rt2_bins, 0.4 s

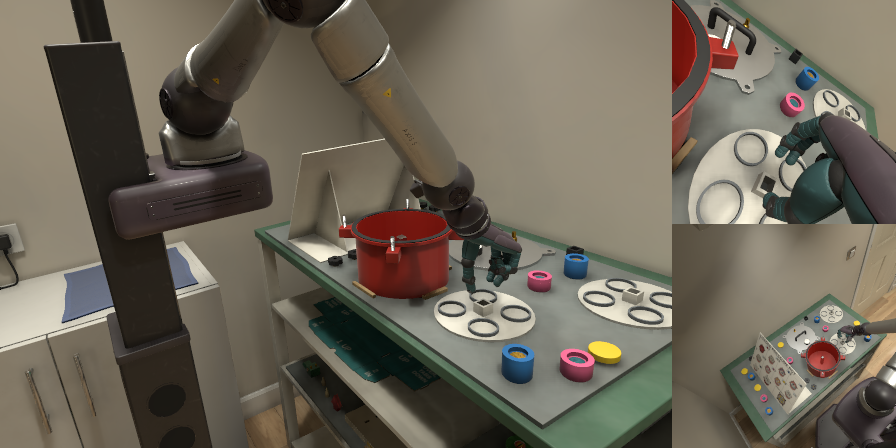R 444 -285 76, -2 7 -100, 100 -3 -2, 39, tips 15 20 124, 24 74 125, 6 74 125, -10 40 66, -21 39 59. Base. Camera -138 -818 471, 45 83 -33, 86 -50 -8

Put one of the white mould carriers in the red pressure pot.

0 128 128 128 128 128 128 150 128 128 128 128 128 128 128 128 128 128 128 128 128 128 128 128 128 128
